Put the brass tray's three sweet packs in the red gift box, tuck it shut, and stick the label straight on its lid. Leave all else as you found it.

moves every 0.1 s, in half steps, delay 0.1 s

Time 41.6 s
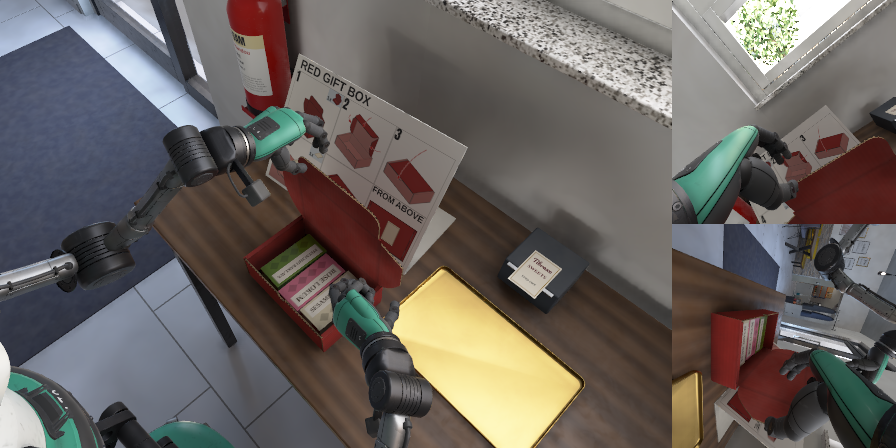C555 R512687346538550578410500544063t515508625i524586625m506586626r490540566l479539559e491689227 L488651393535588532435547440030t515475624i524431625m506430626r490460566l478461559e395680365

hold
hold
hold
L500502502m500502499
L500518508t500498500e484504512
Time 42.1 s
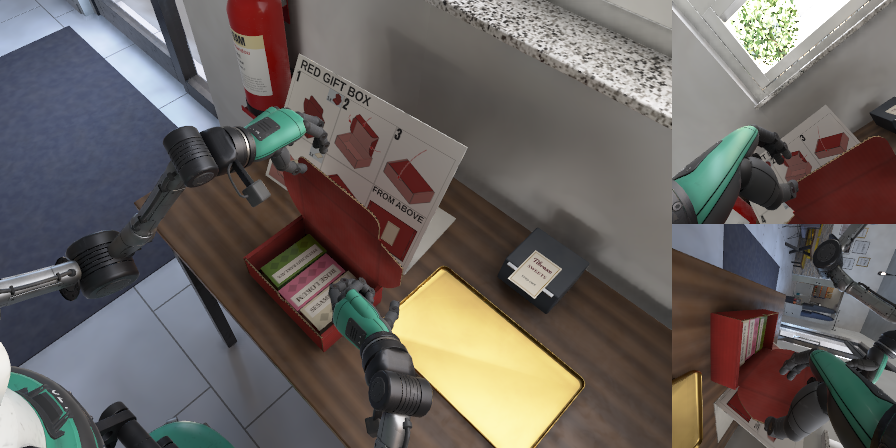C555 R512687346538550578410500544063t515508625i524586625m506586626r490540566l479539559e491689227 L488651393535588532435547440030t515475624i524431625m506430626r490460566l478461559e397682362

L502534518500502500500t500494499i500502500m500503499r500500499l500500499e470506522
L504542520t500496500i500504500m500504500r500500501l501500500e466504526
L504540518t500496500i500504500m500504500e468502526
L502536510498500502500t500497500i500504500m500504500r500500501l500500501e472498524
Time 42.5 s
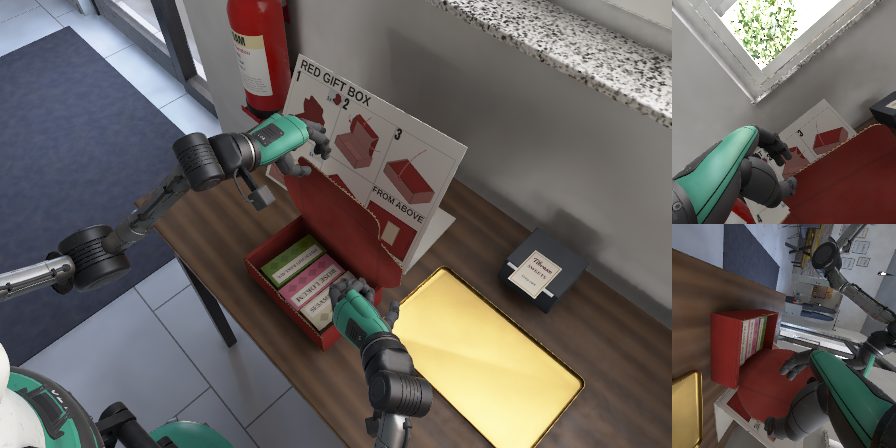C555 R512687346538550578410500544063t515508625i524586625m506586626r490540566l479539559e491689227 L489659396535588532435547441022t515471624i524433625m506434625r490460566l479461559e392683365

L500530502t500499500i499500500m500500501e476494520
L500516498t500495499i499502500m500502500r500500498l500500499e486496512
Lt500501500i500499500m501500500r500500499l501500500
Lt500496499i500503500m500503499l501500499
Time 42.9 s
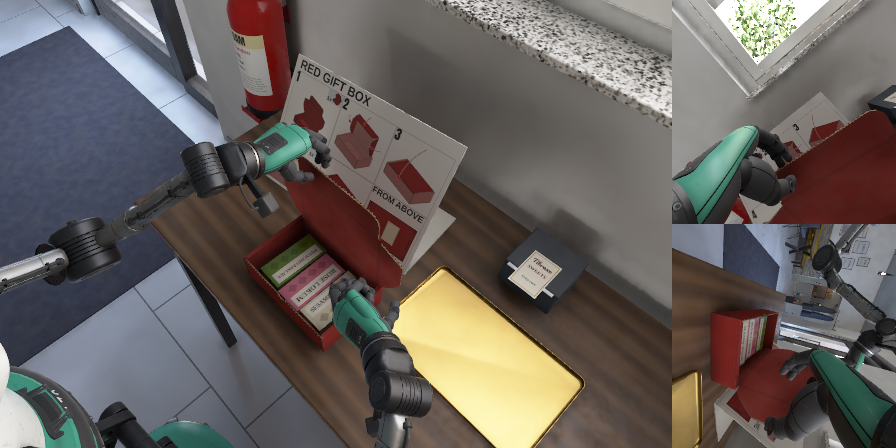C555 R512687346538550578410500544063t515508625i524586625m506586626r490540566l479539559e491689227 L489664397534589531434546440016t515468624i523436625m506437625r490460566l479461559e387682369

Lt500501501i501501500m500502500r500500501l500500501
Lt500498500i500504500m500504500
Lt500498500i500504500m500504500
Lt500496500i500504500m500505500
Li500505500m500505500
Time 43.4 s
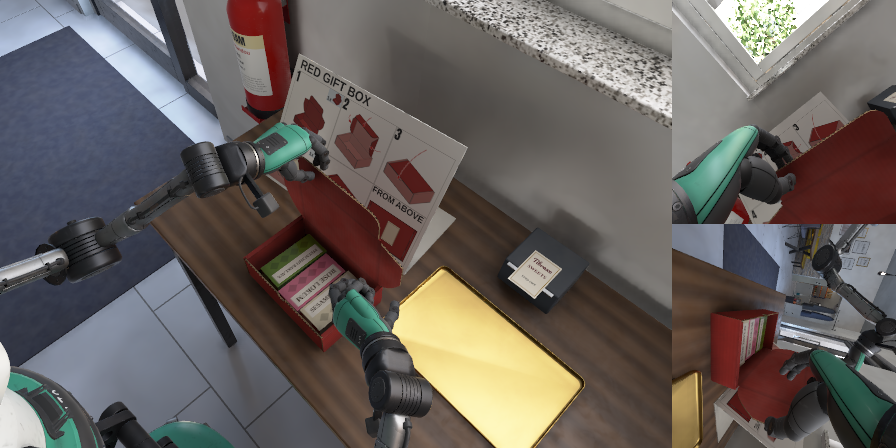C555 R512687346538550578410500544063t515508625i524586625m506586626r490540566l479539559e491689227 L489664397534589531434546440010t515466624i523440625m507442625r490460566l479461560e387682370

Lt500497500i500505500m500504500
Lt500497500i500505500m500505500
Lt500496500i500505500
Lt499500500i500501500m500501500
